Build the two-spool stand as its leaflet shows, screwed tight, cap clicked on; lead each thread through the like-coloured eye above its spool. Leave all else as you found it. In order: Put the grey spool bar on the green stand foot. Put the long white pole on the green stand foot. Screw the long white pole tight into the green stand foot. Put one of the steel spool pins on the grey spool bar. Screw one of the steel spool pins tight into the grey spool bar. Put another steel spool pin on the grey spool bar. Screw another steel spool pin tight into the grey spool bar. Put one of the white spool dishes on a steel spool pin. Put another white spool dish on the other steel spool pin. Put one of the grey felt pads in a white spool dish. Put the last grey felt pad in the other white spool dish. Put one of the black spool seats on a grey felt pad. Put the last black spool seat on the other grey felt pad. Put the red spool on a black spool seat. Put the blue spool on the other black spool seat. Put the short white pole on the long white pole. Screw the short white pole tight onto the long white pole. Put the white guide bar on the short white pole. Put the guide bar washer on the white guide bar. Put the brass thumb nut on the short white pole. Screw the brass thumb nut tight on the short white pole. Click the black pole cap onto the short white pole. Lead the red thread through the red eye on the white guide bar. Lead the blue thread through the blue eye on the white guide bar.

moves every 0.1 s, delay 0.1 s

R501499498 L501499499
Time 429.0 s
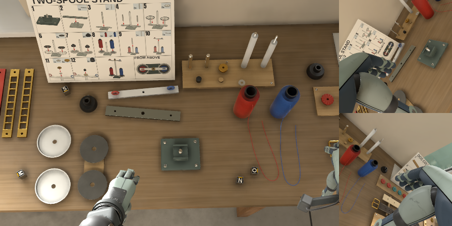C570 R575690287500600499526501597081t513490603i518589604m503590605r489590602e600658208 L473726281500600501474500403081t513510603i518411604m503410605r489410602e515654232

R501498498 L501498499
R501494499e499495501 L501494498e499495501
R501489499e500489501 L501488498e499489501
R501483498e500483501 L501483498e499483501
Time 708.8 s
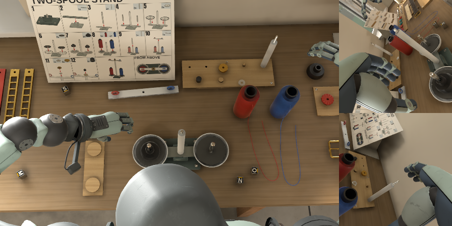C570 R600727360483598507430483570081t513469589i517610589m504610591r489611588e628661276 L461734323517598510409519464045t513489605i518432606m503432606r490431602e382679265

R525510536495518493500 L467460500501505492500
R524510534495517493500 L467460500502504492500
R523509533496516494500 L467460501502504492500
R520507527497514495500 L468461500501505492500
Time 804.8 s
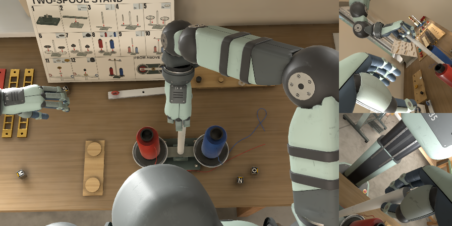C570 R504708323501600499489499401011t512528604i520552606m506551605r492534553e552625308 L433699325541590511412543479045t513489605i518432606m503432606r490431602e379668250

R502500499500544501500r500500498
R502499499500549501500r500500498
R502499499500549500500
R501499499500549500500t504517494m499492496r500500498
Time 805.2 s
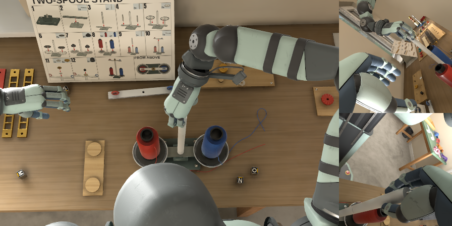C570 R505708323500600499437500423011t511528604i521551606m506551605r492534551e571630311 L433699325541590511412543479045t513489605i518432606m503432606r490431602e379668250

R500499499500549500500
R501499500500550500500
R501499500500549500500t504517494r500501498e524503490
R500499499500549500500
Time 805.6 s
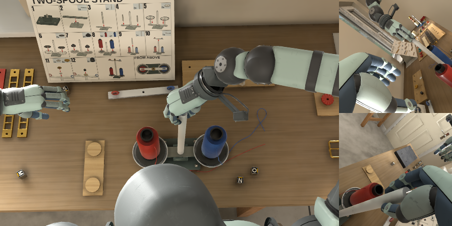C570 R505709323501600499401501484011t511528604i521551606m505551605r492534549e588634307 L433699325541590511412543479045t513489605i518432606m503432606r490431602e379668250

R500499499500549500500
R500499499500549500500
R500499500501539501500t502509498i499495499m500496499
R499499500501521501500t500501500i500500501m500500501
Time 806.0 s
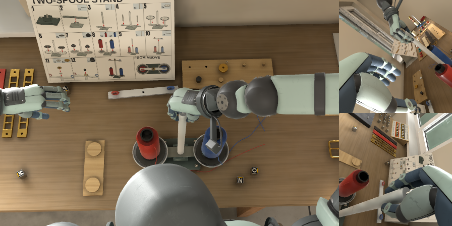C570 R505709323501600499417501555011t511527604i521551606m505550605r492535548e587627303 L433699325541590511412543479045t513489605i518432606m503432606r490431602e379668250

R500499500t500500499i500501500m500501500
Rt501500500i500502500m500502500
R501500500499488500500t501501499
R501500499500469500500t501500500i500502500m500502500e520521505
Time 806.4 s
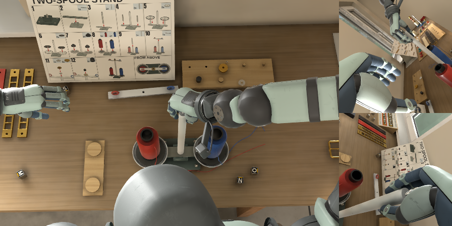C570 R505708323501600499419501559015t511524605i521552606m505552605r492535548e586626303 L433699325541590511412543479045t513489605i518432606m503432606r490431602e379668250

R501499499500456500500t500497500i500505500m500505500r500500501
R502499500500451500500t501495499i500507499m500507500r500499504
R501500500500450500500r500499505
R500500499500451501500t501497500i499503500r500499505
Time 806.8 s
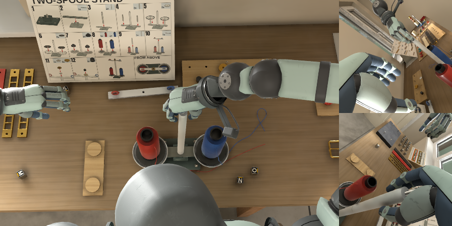C570 R505708323501600499400501491026t512520604i521558605m505558605r492534551e590634306 L433699325541590511412543479045t513489605i518432606m503432606r490431602e379668250

R500500498500451501500r500500504e473501513
R501500498500451500500r500500503
R502500498500451500500
R501499498500451500500
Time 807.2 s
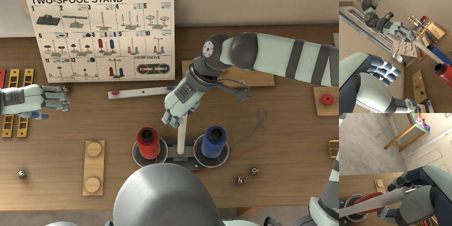C570 R504708323501600499425500434028t512519605i520560606m505559605r492534555e581633310 L433699325541590511412543479045t513489605i518432606m503432606r490431602e379668250

R501500498500450500500t500504500i500495500m500497500
R501500498500451500500t500506500i500494500m500495500
R501500498500462500500i500493500
R502500499500482500500t500505500i500493499m500495500
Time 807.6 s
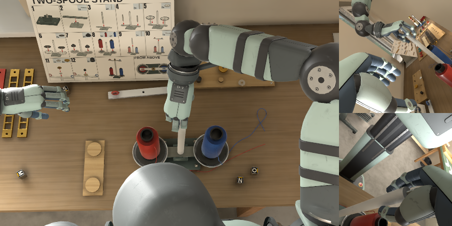C570 R504708323501600499485499401021t512522605i520555606m505556605r492534555e556626309 L433699325541590511412543479045t513489605i518432606m503432606r490431602e379668250

Rt500504500i500493499m500495500
R503500500500499500500t500504500i500499499m500495500
Rt501500500m500495500
R500500499500500500500t501504499i499496499m500498499
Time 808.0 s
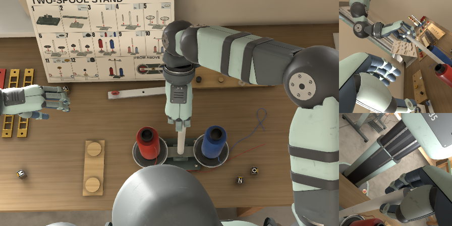C570 R505708323501600499495499400014t512526605i520553606m505552606r492534555e550625307 L433699325541590511412543479045t513489605i518432606m503432606r490431602e379668250

Rt501510497i499492498m500495497r500500498
Rt501517494i498489497m500493496
Rt501517494r500500497
R501499499500510500500i498490497m500493497
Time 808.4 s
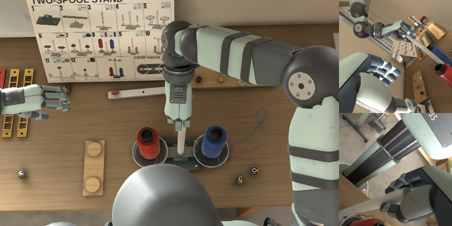C570 R505708323501600499495499400012t513527604i520552605m505551605r492534553e550625307 L433699325541590511412543479045t513489605i518432606m503432606r490431602e379668250

R501499499500529500500r500500498
R502499499500542500500r500500498e556517512
R502499500500547500500r500500498
R501499500500543500500
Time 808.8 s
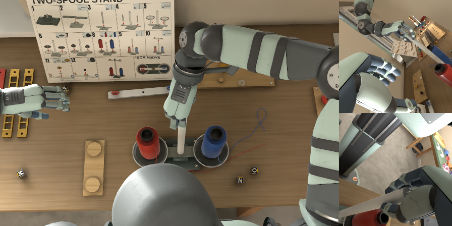C570 R505709323501600499453499412011t512527604i520551606m505551605r492534551e564628310 L433699325541590511412543479045t513489605i518432606m503432606r490431602e379668250

R500499499500537500500r500500498
R500499499500531500500
R500499500500529500500
R501498500501528500500t503516495r500501498e523507495
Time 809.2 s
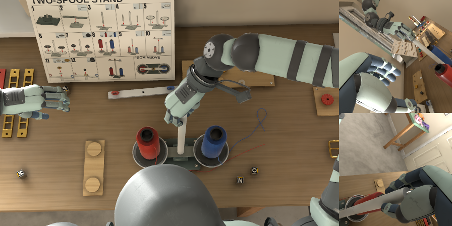C570 R505709323501600498413500452011t512527604i520551606m505551605r492534549e584634309 L433699325541590511412543479045t513489605i518432606m503432606r490431602e379668250

R501498500501528500500
R500499500500528501500
R500498500500529501500
R501498500500528500500r500501500
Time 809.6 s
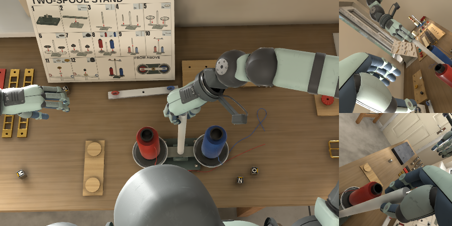C570 R505709323500600498400500491011t512527604i520551606m505551605r492535547e591636307 L433699325541590511412543479045t513489605i518432606m503432606r490431602e379668250

R500499500501528500500
R500499500501529500500
R501498499500529500500
R501499499500528500500t506517494
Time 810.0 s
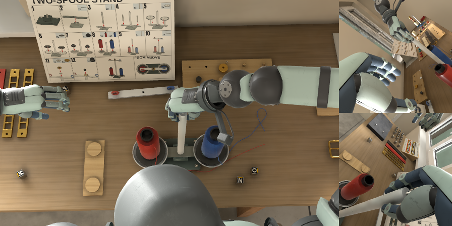C570 R505709323500600499404501527011t510527604i520551606m505550605r492536547e592634305 L433699325541590511412543479045t513489605i518432606m503432606r490431602e379668250

R500499500500528500500e485488499
R500499499500522500500t508514495i498492497m500496498
R500498498500511500500t508516495i498491497
R500498498500503500500t509517494i498490496
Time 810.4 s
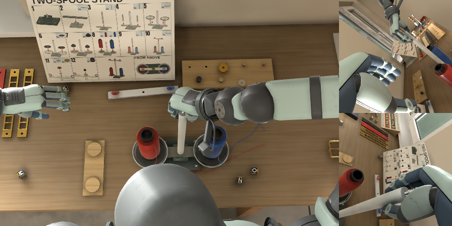C570 R505709324500600499419501559009t509527604i520551606m505547603r492536547e587629304 L433699325541590510412543479045t513489605i518432606m503432606r490431602e379668250

hold
hold
R500499497500500500500t505509498i499495499m500499500
R499499497500501500500t500499500i499500500m500500501
R499499497500500500500i500501500m500501500
